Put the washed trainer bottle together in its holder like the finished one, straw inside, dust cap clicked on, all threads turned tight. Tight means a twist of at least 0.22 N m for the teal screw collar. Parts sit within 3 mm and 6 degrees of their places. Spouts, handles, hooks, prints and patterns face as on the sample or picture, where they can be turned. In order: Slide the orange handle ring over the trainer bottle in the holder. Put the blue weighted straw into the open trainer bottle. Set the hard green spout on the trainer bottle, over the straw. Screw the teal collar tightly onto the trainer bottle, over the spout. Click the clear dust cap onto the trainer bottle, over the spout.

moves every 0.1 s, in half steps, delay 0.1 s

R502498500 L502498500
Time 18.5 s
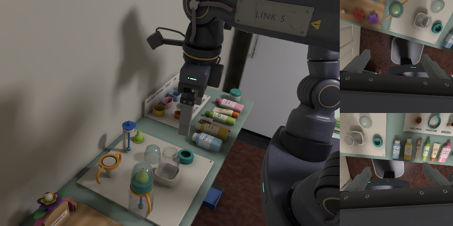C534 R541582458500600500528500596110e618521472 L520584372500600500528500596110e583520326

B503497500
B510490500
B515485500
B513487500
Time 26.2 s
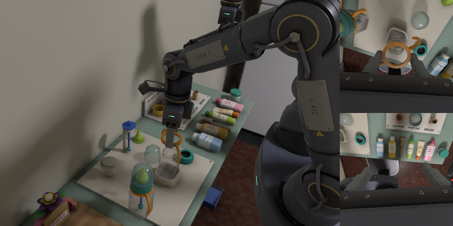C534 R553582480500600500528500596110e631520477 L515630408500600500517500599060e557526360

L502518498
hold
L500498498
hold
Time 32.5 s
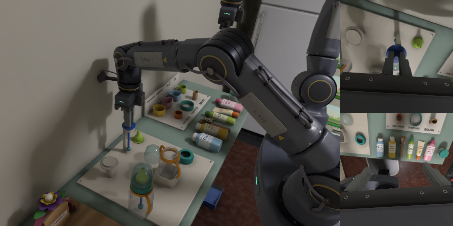C534 R553582480500600500528500596110e632520477 L481638435500600500528500596011e535553384

L504414500500504500500
L502396498500504500500
L502392498500506500500
L506388496500506500500
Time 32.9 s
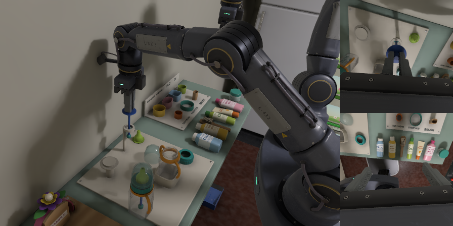C534 R553582480500600500528500596110e632520477 L481621435500600500531500595011e538549383

L516394489500506500500
L535412472500508500500
L556442453500510500500
L573476440500510500500
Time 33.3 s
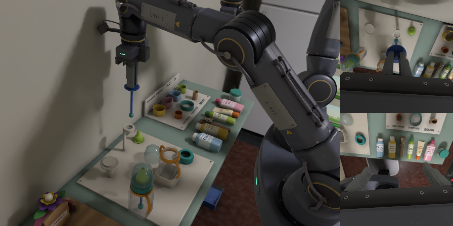C534 R553582480500600500528500596110e632520477 L484600433500600500535500593011e543542380

L581506434500510500500
L585524430500510500500e550448416
L585530430500508498500
L577530436500508498500
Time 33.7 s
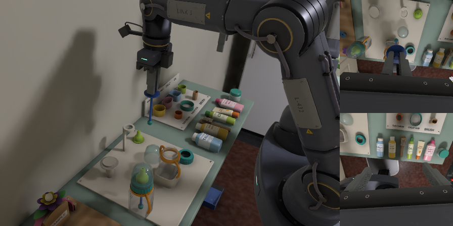C534 R553582480500600500528500596110e632520477 L500599419499600500543500590011e554528363

L569530445500508498500
L546528464
L521528483498502500500
L506518494
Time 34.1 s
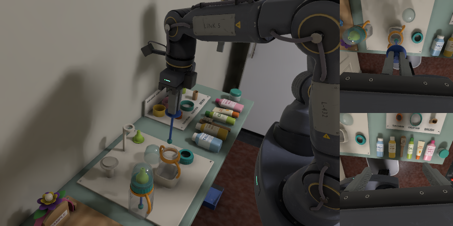C534 R553582480500600500528500596110e632520477 L514606408500600501547499588011e563523352

hold
hold
hold
L502512498
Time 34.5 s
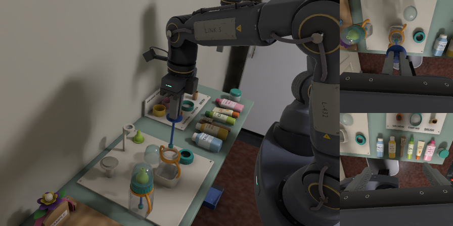C534 R553582480500600500528500596110e632520477 L515608408500600500547500588011e562523352

L504528498
L504552498
L502570500
L502584500
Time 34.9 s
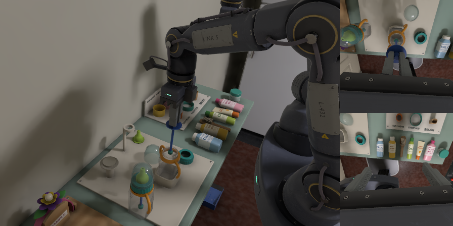C534 R553582480500600500528500596110e632520477 L515616408500600500547500588011e561524353

L502584498
L502574498
L502560498
L502540500
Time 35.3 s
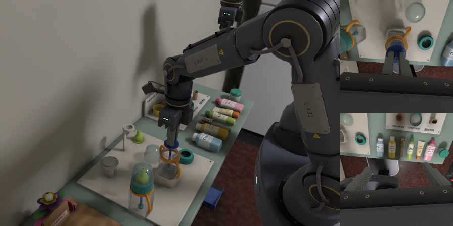C534 R553582480500600500528500596110e632520477 L515633408500600500547500588011e555527358

L502524498
L500510498
hold
hold
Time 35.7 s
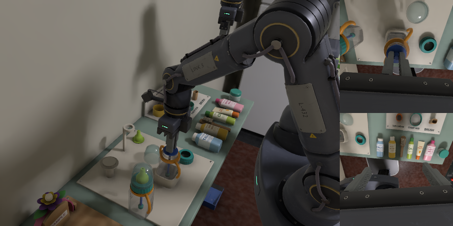C534 R553582480500600500528500596110e632520477 L515638408500600500547500588011e552529360

hold
L502498500500500500515
hold
hold
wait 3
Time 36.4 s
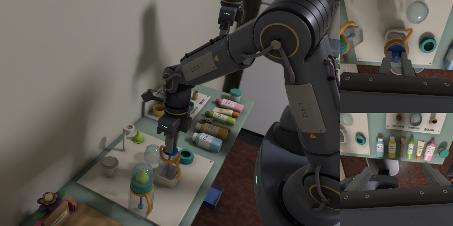C534 R553582480500600500528500596110e632520477 L515638408500600500547500588026e552529360

L502492498502502500500
L502482500502504500500
L494468510500508500526
L483458529500516500500
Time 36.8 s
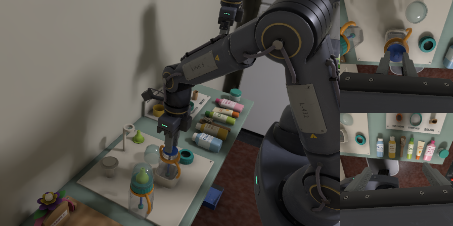C534 R553582480500600500528500596110e632520477 L515636408500600501549500587026e553529359

L470466551500522500500
L459488572500524500500
L450504586500526500500
L446510591500528500500
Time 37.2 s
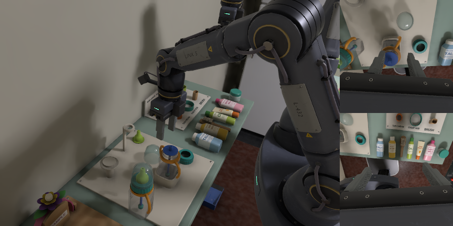C534 R553582480500600500528500596110e632520477 L509630418500600500560500580052e549531364

L448510589500526502500
L448510589500526502500
L452516582500526502500
L454530578502528500500
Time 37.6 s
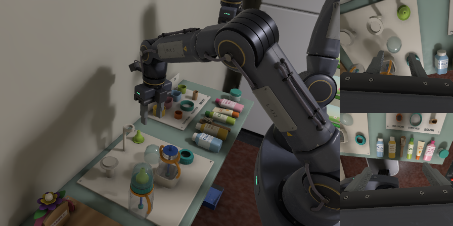C534 R553582480500600500528500596110e632520477 L497633437500600500575500566052e540544379

L463544564502526500500
L472554543502520502500
L483560527502516502500
L491566514500514502500
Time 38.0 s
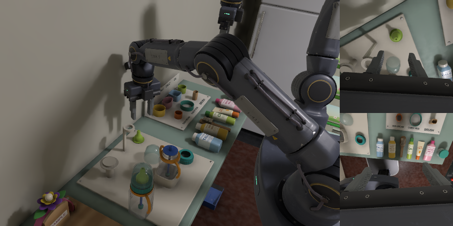C534 R553582480500600500528500596110e632520477 L489642451501600500586500552052e535560392

L496558506500512502500
L500544500502508500500
L500524498502504500500
hold
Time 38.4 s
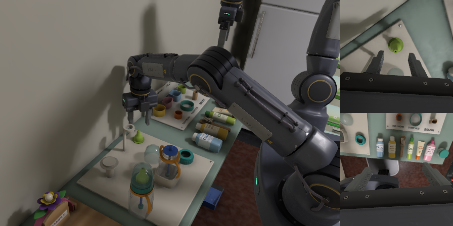C534 R553582480500600500528500596110e632520477 L488654454500600500590500544052e532568395

hold
hold
hold
L500510496
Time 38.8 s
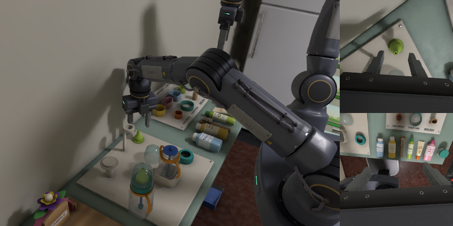C534 R553582480500600500528500596110e632520477 L488655453500600500590500543052e532568395

L500524496
L502542496
L502550498
L502546498
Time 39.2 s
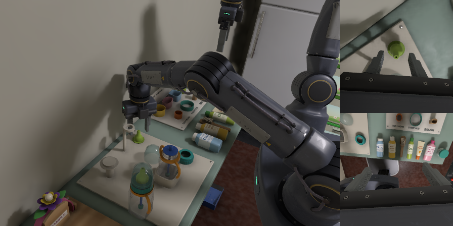C534 R553582480500600500528500596110e632520477 L488662453500600500590500543052e531571396

L500530498
L500514498
hold
L502498498
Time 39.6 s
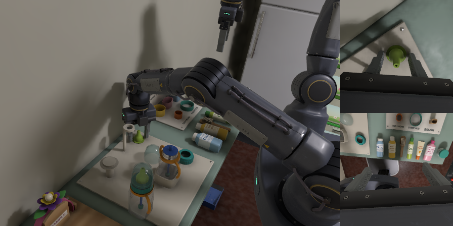C534 R553582480500600500528500596110e632520477 L487668453500600500590500543052e530575397

L502500498500500500473
hold
hold
hold
hold
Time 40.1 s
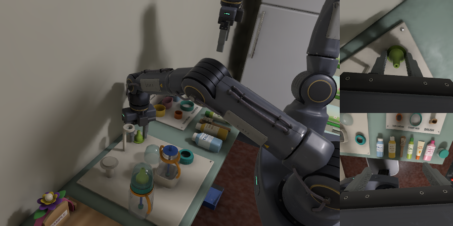C534 R553582480500600500528500596110e632520477 L487668453500600500590500543033e530575397

hold
hold
L502498498500500500492
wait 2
L502486498
L502470498
L504444494500498502500
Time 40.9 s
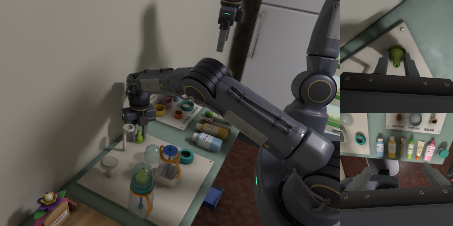C534 R553582480500600500528500596110e632520477 L487667453501600500590500543031e530575397

L507424488500494502500
L517412473500486500500
L526414457500478498500
L533426444500470498500
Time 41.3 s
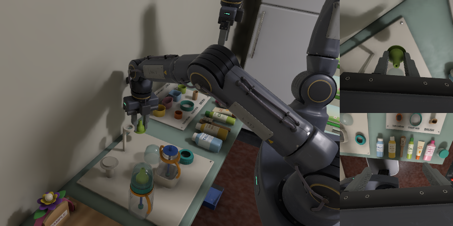C534 R553582480500600500528500596110e632520477 L489653451500600500588500548031e533564393

L537446438500466500500
L539462436500464500500
L539470436500464500500
L537474438500466498500
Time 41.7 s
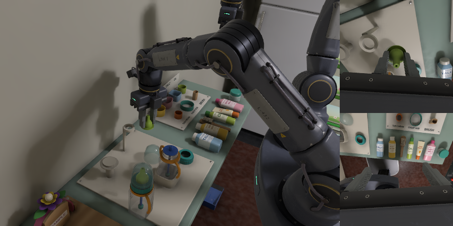C534 R553582480500600500528500596110e632520477 L496640439499600500574500567031e539547382

L537474436500464498500
L537474436500464500500
L537474438498466500500
L539474438498466500500
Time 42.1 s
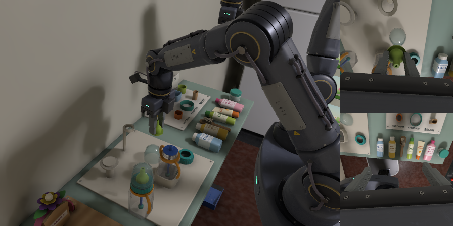C534 R553582480500600500528500596110e632520477 L504635425500600501554500584031e546536372

L539474438500464500500
L537478438500466500500
L531484446500470498500
L522500465500476498500
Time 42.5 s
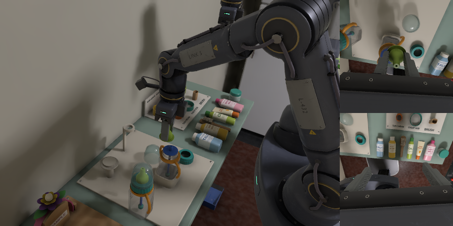C534 R553582480500600500528500596110e632520477 L512630413499600500530500595031e555528363

L511512481500484500500
L504512494
L502504498500498500500
hold
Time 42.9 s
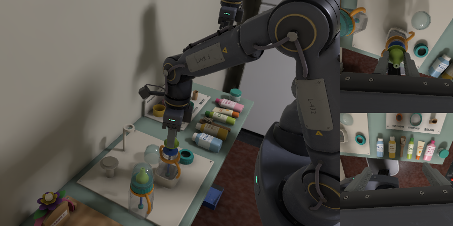C534 R553582480500600500528500596110e631520477 L515631408500600500518500598031e557526360

hold
L502506500
L502514500
L502522500
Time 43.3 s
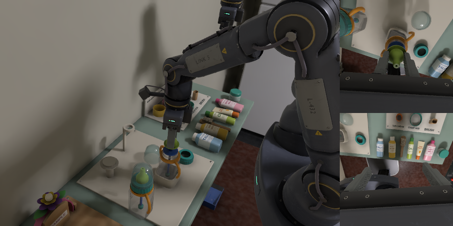C534 R553582480500600500528500596110e632520477 L515633408500600500518500598031e557526361

L500522500
L500518498
L502514498
hold
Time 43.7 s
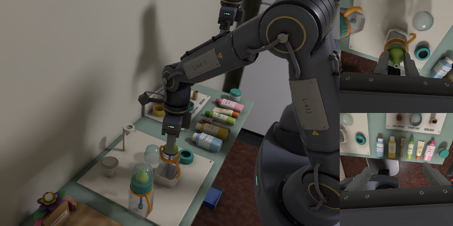C534 R553582480500600500528500596110e632520477 L514637408500600500518500598031e554528363

hold
hold
L500500500500500500514
hold
hold
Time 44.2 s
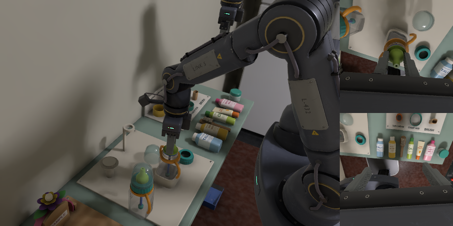C534 R553582480500600500528500596110e632520477 L514638408500600500518500598031e554528363

hold
hold
L502498498
L502490498500498500500
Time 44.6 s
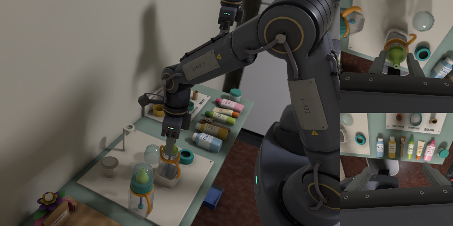C534 R553582480500600500528500596110e632520477 L514638408500600500518500598045e554528363

L502478498500492500500
L504458502500482500500
L506434506500468500500
L513436517500454500528e530484493
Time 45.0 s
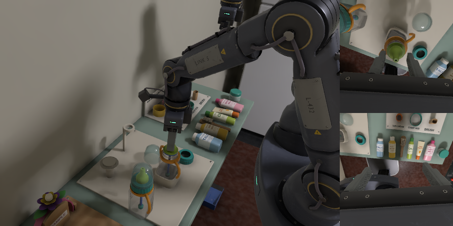C534 R553582480500600500528500596110e632520477 L515631408500600500509500600045e556527362

L524462533500442500500e523490513
L534502546500434500500e514498539
L541540556500434500500
L543566562500434500500
